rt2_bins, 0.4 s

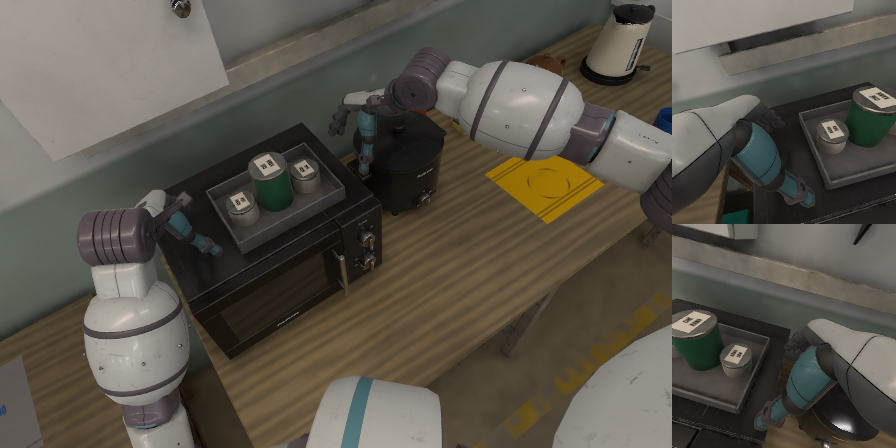R 701 340 347, -22 26 -94, 76 65 0, 119, tips 32 -14 152, 30 129 154, 6 130 154. L 433 614 344, 27 -23 -94, -66 -75 -1, 119, tips 34 15 151, 31 -126 155, 6 -131 154. Camera 1 173 1021, 57 19 -80, 20 -98 -9

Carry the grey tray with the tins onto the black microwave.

0 98 92 159 128 128 128 0 127 128 127 128 128 128 128 128 128 93 98 159 128 128 128 0 123 128 128 128 128 128 128 128 128
